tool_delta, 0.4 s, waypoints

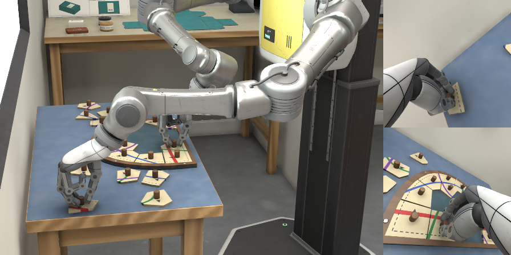R -37 649 1564, 0 100 1, -98 -1 20, 7, tips 17 40 134, 25 64 135, 7 62 136, -11 45 65. L -234 652 1243, 0 100 0, 100 0 10, 7, tips 17 -39 134, 26 -62 135, 7 -61 136, -11 -44 66. Base. Camera 679, 0 36 93, 100 -1 0

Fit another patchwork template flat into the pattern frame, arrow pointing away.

R501500501501501500503t500498500i500502500m500502500r500500500 L518512464500500508493t500496499i500502499m500502499r500500500
